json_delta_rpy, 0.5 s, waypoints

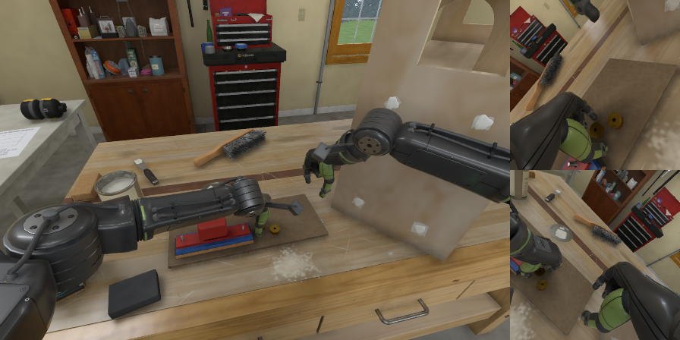R 537 -266 161, 1 2 -100, 97 23 1, 26, tips 15 18 125, 16 75 126, 6 43 74, -10 41 66, -21 39 60. L 554 -133 27, 0 0 -100, -91 41 0, 26, tips 15 -18 124, 15 -74 125, 6 -43 75, -10 -40 66, -21 -39 59. Base. Head -12 36. Camera 108 -21 553, 79 -17 -59, -21 -98 0

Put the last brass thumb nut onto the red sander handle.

{"right": {"position": {"x": 0.1, "y": 0.2, "z": 0.1}, "grip": 0.28, "thumb": {"thumb_x": 0.2, "thumb_y": -0.2, "thumb_z": 0.3}, "index": {"index_x": 0.0, "index_y": 0.2, "index_z": 0.0}, "middle": {"middle_x": 0.0, "middle_y": 0.0, "middle_z": 0.1}, "ring": {"ring_x": 0.0, "ring_y": 0.0, "ring_z": 0.2}, "little": {"little_x": -0.1, "little_y": -0.4, "little_z": -0.2}}, "left": {"position": {"x": -0.3, "y": 0.7, "z": 2.9}, "rotation": {"roll": 0.2, "pitch": 0.3, "yaw": 0.1}, "grip": 0.17, "thumb": {"thumb_x": 0.1, "thumb_y": -7.3, "thumb_z": 0.0}, "index": {"index_x": 0.1, "index_y": 7.7, "index_z": 0.1}, "middle": {"middle_x": -0.1, "middle_y": 0.0, "middle_z": 0.2}, "ring": {"ring_x": -0.1, "ring_y": -0.1, "ring_z": 0.3}, "little": {"little_x": 0.1, "little_y": -0.3, "little_z": 0.5}}}
